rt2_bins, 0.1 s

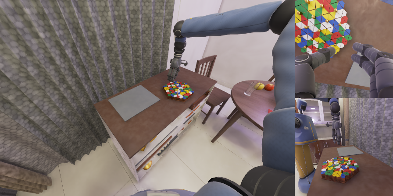R 842 -366 200, -3 2 -100, -68 73 4, 40, tips 0 -32 177, 15 30 178, -15 30 178. Base. Head -10 42. Camera 139 -21 661, 73 -13 -67, -17 -98 0

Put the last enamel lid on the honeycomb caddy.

0 128 128 128 128 128 128 188 128 128 128 128 128 128 128 128 128 128 128 128 128 128
